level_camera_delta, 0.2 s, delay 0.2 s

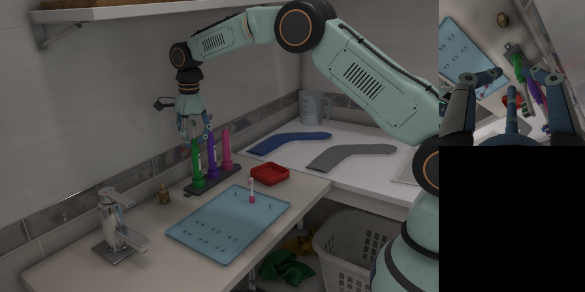R -108 390 963, -5 100 2, 28 -1 96, 37, tips 0 -27 147, 23 13 147, -23 13 147. Base. Camera 573, -2 39 92, 100 6 0

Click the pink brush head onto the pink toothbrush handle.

R492492476521488526501t500500500i500500501m500500500 B500500500
